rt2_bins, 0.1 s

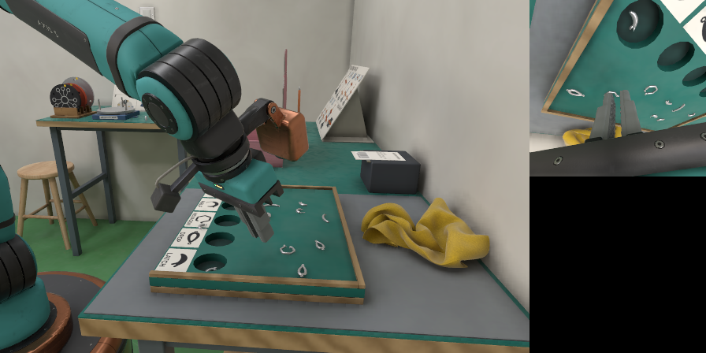R 684 32 69, 17 43 -89, -93 37 0, 9. Camera 870 -389 303, -37 87 -32, 92 40 1

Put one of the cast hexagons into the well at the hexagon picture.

0 134 133 127 128 128 130 233
